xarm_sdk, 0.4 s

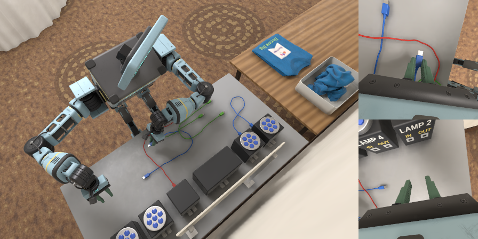R 545 -441 160, 34 1 -94, 0 -100 -1, 36. L 415 -101 75, -1 -35 -94, -100 3 0, 15. Base. Camera 917 -229 1233, -40 26 -88, 61 79 -4
right.set_servo_cartesian([544.7, -441.1, 160.1, -179.6, -19.7, -0.3])
right.set_gripper_position(277)
left.set_servo_cartesian([415.0, -101.1, 74.7, -179.7, -20.4, -92.0])
left.set_gripper_position(115)
base.move(0.0, 0.0, 0.0)

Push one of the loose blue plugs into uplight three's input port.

right.set_servo_cartesian([544.5, -441.0, 160.2, -179.6, -19.7, -0.3])
left.set_servo_cartesian([443.0, -7.5, 87.7, -180.1, -20.2, -77.6])
left.set_gripper_position(0)
base.move(0.2, 0.0, 0.0)
